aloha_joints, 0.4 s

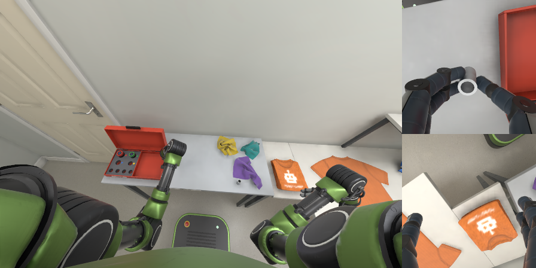R joints 50 -1 126 -36 -103 -131, 266 -540 194, 0 0 -100, 42 91 0, 126, tips 0 -75 146, 12 74 147, -12 74 147. L joints -12 -4 113 -41 -103 -103, 436 215 97, 0 -1 -100, 24 97 -1, 14, tips 0 17 144, 12 -13 146, -12 -15 146. Torso joints 685. Base. Camera 105 5 881, 59 5 -81, 8 -100 0
[-0.207, -0.077, 1.966, -0.707, -1.791, -1.803, 0.11, 0.000, 0.017, 0.144, 0.012, -0.013, 0.146, -0.012, -0.015, 0.146, 0.873, -0.018, 2.205, -0.636, -1.794, -2.278, 1.00, 0.000, -0.075, 0.146, 0.012, 0.074, 0.147, -0.012, 0.074, 0.147, 0.685, 0.000, 0.000, 0.000]

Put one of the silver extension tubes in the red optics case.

[0.056, -0.129, 2.019, -0.683, -1.676, -1.937, 0.00, 0.000, 0.004, 0.140, 0.012, -0.004, 0.142, -0.012, -0.003, 0.141, 0.872, -0.018, 2.205, -0.637, -1.794, -2.278, 1.00, 0.000, -0.075, 0.146, 0.012, 0.074, 0.147, -0.012, 0.074, 0.147, 0.685, 0.000, 0.000, 0.000]
